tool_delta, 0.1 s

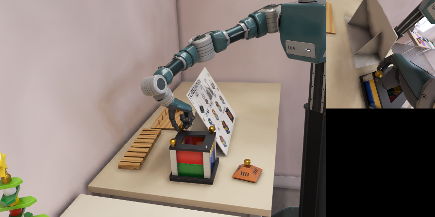R 20 556 1215, 0 100 -1, 88 0 47, 19, tips 15 31 124, 23 64 125, 6 66 123, -10 40 62, -21 39 56. Base. Camera 714, -3 36 93, 100 9 0

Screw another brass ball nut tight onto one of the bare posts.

R499501500500500548484t502515496i499492498m500497500r500500497l500500499 B500500500
